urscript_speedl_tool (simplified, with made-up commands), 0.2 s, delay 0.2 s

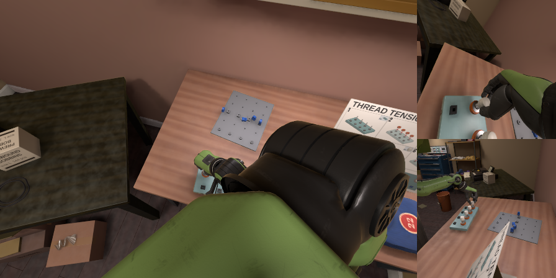R -10 702 242, 7 99 8, -70 0 71, 19, tips 15 30 125, 24 65 126, 7 64 126, -10 43 55. Base. Head -40 62. Camera 785, 0 88 47, 100 0 0

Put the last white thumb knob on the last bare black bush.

speedl(in_tool([0.000, 0.000, 0.000, 0.00, 0.00, 0.00]), a=5)
rq_move(181)
set_thumb([0.000, 0.000, 0.000])
set_index([0.000, 0.000, 0.000])
set_middle([0.000, 0.007, 0.000])
set_ring([0.000, 0.000, 0.000])
set_base([0.000, 0.000, 0.00])
set_head([0.00, 0.00])
